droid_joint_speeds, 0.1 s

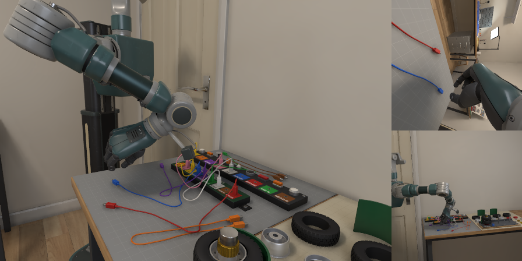R joints 97 52 -125 101 -75 112 -40, 336 -292 62, -65 22 -73, -32 -95 0, 7, tips 15 31 124, 16 62 126, 6 44 74, -10 40 66, -22 39 59. Torso joints 640. Base. Camera 810 -708 293, -50 84 -21, 86 52 3

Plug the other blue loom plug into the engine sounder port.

[-0.09, -0.08, -0.01, 0.01, -0.11, -0.07, -0.05, 0.93, 0.000, 0.000, 0.000, 0.000, 0.000, 0.000, 0.000, 0.000, 0.000, 0.000, 0.000, 0.000, 0.000, 0.000, 0.000, 0.000, 0.000, 0.000, 0.00]
